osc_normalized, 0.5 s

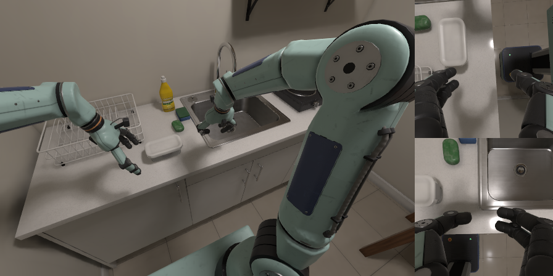R 561 -299 1040, 34 -3 -94, -7 -100 0, 46, tips 0 -35 158, 15 34 160, -15 34 161. L 527 49 1075, -1 -32 -95, -100 1 0, 115, tips 0 70 176, 15 -68 178, -15 -68 178. Camera 44 -33 1583, 64 -29 -71, -41 -91 0

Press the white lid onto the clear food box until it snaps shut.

done
